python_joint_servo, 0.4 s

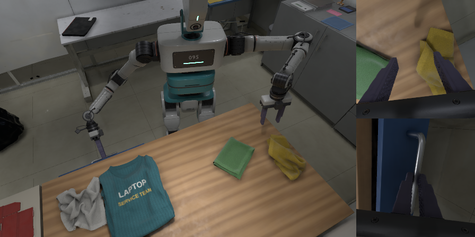R joints 154 144 -146 73 -86 56 11, 351 -564 724, 69 23 -68, -64 -22 -73, 12. L joints 120 79 -121 123 86 -85 43, 384 375 973, 11 9 -99, 2 100 9, 68. Torso joints 395. Base. Camera 995 -143 1835, -62 4 -78, 10 99 -3
right.servo_j([2.688, 2.509, -2.541, 1.281, -1.509, 0.976, 0.186])
right.gripper.move(0.012)
left.servo_j([2.099, 1.371, -2.111, 2.152, 1.504, -1.483, 0.742])
left.gripper.move(0.068)
torso.move(0.395)
base.move(0.000, 0.000, 0.000)

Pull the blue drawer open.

right.servo_j([2.573, 2.489, -2.503, 1.280, -1.409, 0.976, 0.131])
right.gripper.move(0.000)
left.servo_j([2.101, 1.375, -2.110, 2.156, 1.503, -1.486, 0.742])
